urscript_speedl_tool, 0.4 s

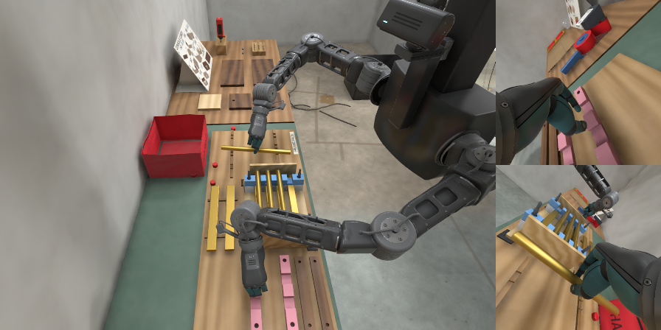R 20 801 897, -19 98 -8, -13 -10 -99, 6, tips 15 32 124, 16 60 126, 6 45 63, -10 42 57. L 9 847 362, 17 99 0, -3 0 100, 11, tips 15 -28 124, 15 -65 125, 6 -43 74, -10 -40 66. Base. Camera 1698, -1 70 71, 100 1 0

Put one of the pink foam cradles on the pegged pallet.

speedl(in_tool([0.033, 0.075, -0.108, 0.13, -0.08, 0.70]), a=5) # right
rq_move(255) # right
set_thumb([0.000, 0.000, 0.000]) # right
set_index([0.000, 0.000, 0.000]) # right
set_middle([0.000, 0.000, 0.000]) # right
set_ring([-0.003, 0.003, -0.003]) # right
speedl(in_tool([0.000, 0.000, 0.000, 0.00, 0.00, 0.00]), a=5) # left
rq_move(225) # left
set_thumb([0.000, 0.000, 0.000]) # left
set_index([0.000, 0.000, 0.000]) # left
set_middle([0.000, 0.000, 0.000]) # left
set_ring([0.000, 0.000, 0.000]) # left
set_base([0.000, 0.000, 0.000])
